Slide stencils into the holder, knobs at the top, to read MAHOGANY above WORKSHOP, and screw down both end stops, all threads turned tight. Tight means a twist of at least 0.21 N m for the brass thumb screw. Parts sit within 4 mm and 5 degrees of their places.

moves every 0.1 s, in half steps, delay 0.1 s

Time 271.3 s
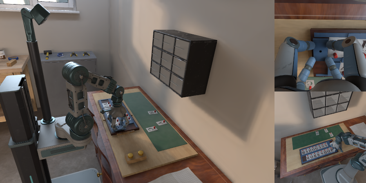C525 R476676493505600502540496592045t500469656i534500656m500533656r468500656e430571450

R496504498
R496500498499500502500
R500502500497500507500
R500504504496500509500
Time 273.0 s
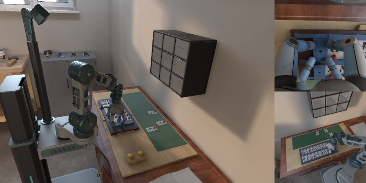C525 R472677505501600500539499592045t500468656i534500656m500533656r467500656e435572457

Rt500490502i508500502m500509502r491500502
Rt500494501i507500501m500508501
Ri503500500m500503500r497500500
hold
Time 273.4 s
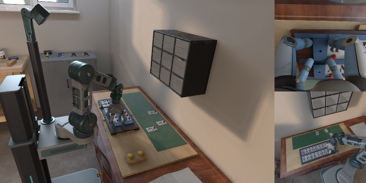C525 R472677505501600501539499592063t500459657i541500657m500541658r459500657e435572457

hold
R500498500
hold
R500498500
R500498500
hold
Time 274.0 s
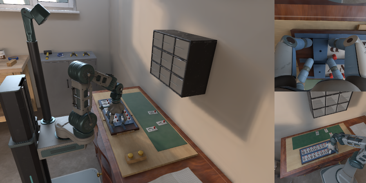C525 R472677505501600501539499592063t500459657i541500657m500541657r459500657e435572457

hold
hold
R505480493
R512464481500498500500
R528466453500486500500
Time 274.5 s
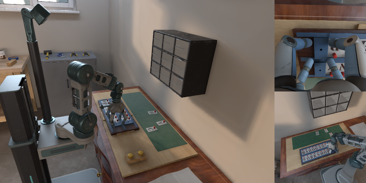C525 R472674504501600501539499592063t500459657i541500657m500541657r459500657e434571456

R546480424500468500500t500506500i495500500m500494500r505500500
R558492407500452500500t500502500i498500500m500497500r503500500
R561498400498442499500t500509497i486500496m500485496r514500496
R561502400498434499500t500505500i496500500m500495500r504500500
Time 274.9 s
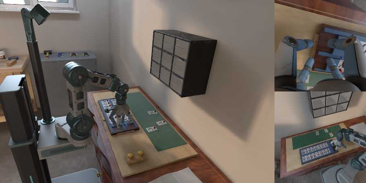C525 R482670488500600501514499599056t500462657i538500657m500537657r462500657e430571450

R562500402498430499500t500503501i497500501m500496501r503500501
R559500403498428499500t500501502i500500502m500500502r501500502
R559500403499428497500t500502501i497500501
R560502401499432497500t500509497i487500496m500487495r513500496
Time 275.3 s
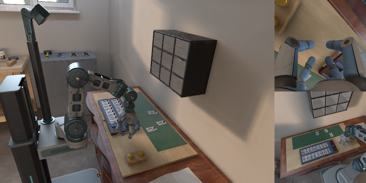C525 R494670467500600501464499593045t500467658i533500657m500532658r468500657e432572448

R563502400498436499500t500502500i498500500m500499500r501500500
R560502406496444498500
R555500414496454498500
R540500434499472497500
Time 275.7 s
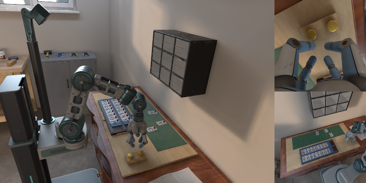C525 R507670447499600501428499569039t500470657i529500657m500529657r471500657e441574445

R529502456499486497500
R515502478
R505500493
hold
